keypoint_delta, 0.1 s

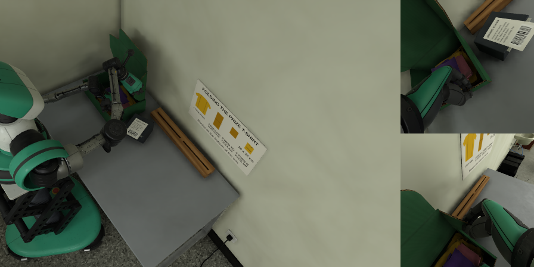R -67 1265 1085, 14 85 51, 80 21 -56, 0, tips 14 39 124, 21 51 125, 3 53 124, -13 54 122, -28 50 109. L -234 1440 1036, -24 95 -21, -72 -31 -62, 0, tips 16 -40 123, 21 -53 125, 4 -55 124, -13 -55 123, -27 -53 109. Base. Camera 1534, 16 82 54, 98 -19 0

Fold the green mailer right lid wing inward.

R490501504507495506510499497t503524489i499489495m501495497r501494498 L500500500500499500500499500t502483493i499510496m500503499r500502499l500500500 B500500500
